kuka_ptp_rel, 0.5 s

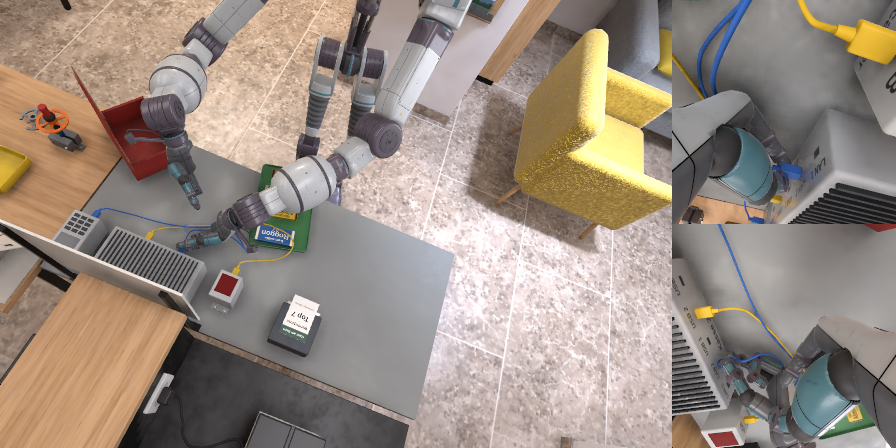R joints 16 36 7 108 59 -84 157, 648 -391 946, 78 54 -32, -32 -9 -94, 17, tips 22 32 153, 23 84 155, 9 55 92. L joints 58 -10 -57 51 59 -47 170, 753 -407 847, 51 -85 -16, 37 5 93, 0, tips 13 -50 151, 24 -73 157, 9 -56 78. Torso joints 547. Base. Camera 1130 -122 1992, -42 12 -90, -11 98 18

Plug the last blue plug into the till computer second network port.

R: PTP_REL {A1 0.01, A2 -0.03, A3 -0.08, A4 -0.18, A5 -0.02, A6 0.04, A7 -0.08}
R: GRIP(16.3)
L: PTP_REL {A1 1.01, A2 -0.02, A3 -1.72, A4 -1.28, A5 2.15, A6 1.04, A7 -0.24}
